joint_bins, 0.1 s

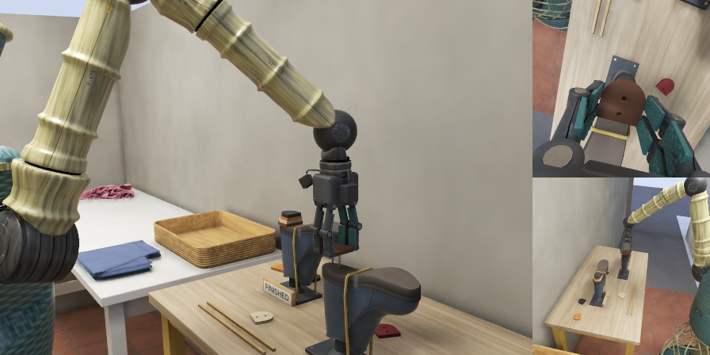R joints 163 10 -41 115 5 -47 -117, 507 -598 252, 0 0 -100, 95 -33 0, 56. Torso joints 599. Base. Camera -378 -1079 566, 79 59 -17, 59 -81 -3

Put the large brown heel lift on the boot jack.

128 128 128 128 128 129 128 107 128 128 128 128
